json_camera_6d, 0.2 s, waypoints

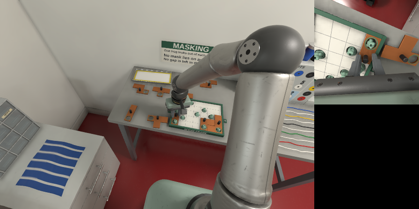R 99 52 802, 0 62 79, -97 18 -14, 25. Camera 703, 0 -61 -79
{"arm": {"position": [0.099, 0.052, 0.802], "rotation": [0.229, 0.766, -0.600, -0.974, 0.180, -0.140], "gripper": 0.025}}

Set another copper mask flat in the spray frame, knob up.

{"arm": {"position": [0.096, 0.032, 0.776], "rotation": [0.237, 0.765, -0.599, -0.971, 0.187, -0.146], "gripper": 0.030}}
